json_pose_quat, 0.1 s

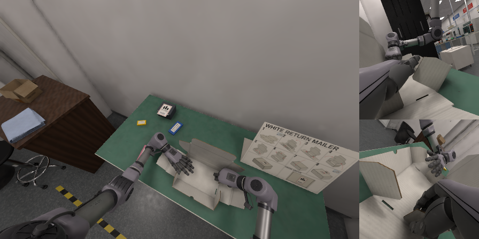R 432 -128 892, 14 5 -99, -1 100 5, 19, tips 15 30 125, 22 64 126, 5 64 125, -11 40 64, -27 38 59. L 379 122 869, -36 -43 -83, 2 88 -47, 28, tips 55 -104 75, 30 -141 100, 5 -154 102, -20 -144 98, -44 -122 86. Base. Camera 225 32 1649, 52 25 -81, 44 -90 0
{"right": {"position": [0.432, -0.128, 0.892], "rotation": [0.070, -0.005, 0.997, 0.025], "gripper": 0.019, "thumb": [0.015, 0.030, 0.125], "index": [0.022, 0.064, 0.126], "middle": [0.005, 0.064, 0.125], "ring": [-0.011, 0.040, 0.064], "little": [-0.027, 0.038, 0.059]}, "left": {"position": [0.379, 0.122, 0.869], "rotation": [0.178, -0.053, -0.954, 0.235], "gripper": 0.028, "thumb": [0.055, -0.104, 0.075], "index": [0.030, -0.141, 0.100], "middle": [0.005, -0.154, 0.102], "ring": [-0.020, -0.144, 0.098], "little": [-0.044, -0.122, 0.086]}, "base": [0.000, 0.000, 0.000]}

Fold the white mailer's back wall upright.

{"right": {"position": [0.430, -0.129, 0.928], "rotation": [0.071, -0.001, 0.997, 0.025], "gripper": 0.029, "thumb": [0.015, 0.024, 0.125], "index": [0.023, 0.069, 0.126], "middle": [0.005, 0.068, 0.125], "ring": [-0.011, 0.040, 0.066]}, "left": {"position": [0.377, 0.122, 0.863], "rotation": [0.202, -0.051, -0.951, 0.228], "gripper": 0.029, "thumb": [0.056, -0.104, 0.075], "index": [0.030, -0.143, 0.097], "middle": [0.005, -0.153, 0.102], "little": [-0.044, -0.120, 0.089]}}
